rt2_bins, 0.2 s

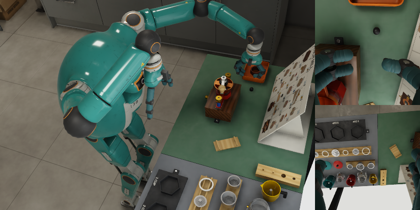R 375 -205 472, 1 0 -100, 0 100 0, 126, tips 0 -75 146, 12 74 147, -12 74 147. L 557 325 117, -6 -1 -100, 100 -1 -6, 39, tips 0 29 130, 12 -27 131, -12 -28 130. Base. Camera 789 -893 1352, -35 56 -75, 91 40 -12

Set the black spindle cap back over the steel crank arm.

0 128 128 128 128 128 128 0 128 128 128 128 128 128 128 128 128 137 140 98 129 130 129 177 128 128 128 128 128 128 128 128 128 128 128 128
